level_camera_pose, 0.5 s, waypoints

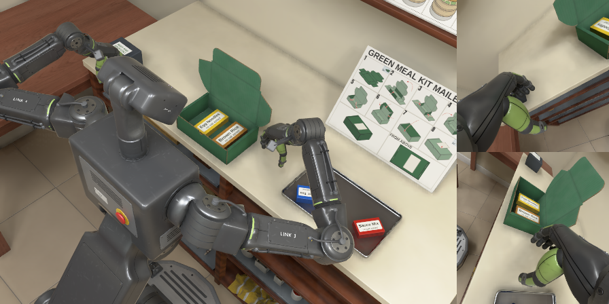R 186 1114 950, 0 100 0, -50 -1 86, 68, tips 15 5 124, 21 88 126, 4 88 125, -13 89 121, -27 87 110. L -338 1083 1251, 1 100 -1, -66 0 -75, 70, tips 15 -4 125, 21 -89 125, 4 -89 125, -13 -89 122, -27 -88 110. Base. Camera 2084, 3 76 65, 100 -5 0
R546779487500600500450499586068t500500500i500500500m500500500r500500500l500500500 L415771563501600499434500425070t500500500i500500500m500500500r500500500l500500500 B500500500

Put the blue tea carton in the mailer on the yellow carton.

R570784471500600500503500600069l499504499 Ll499496499
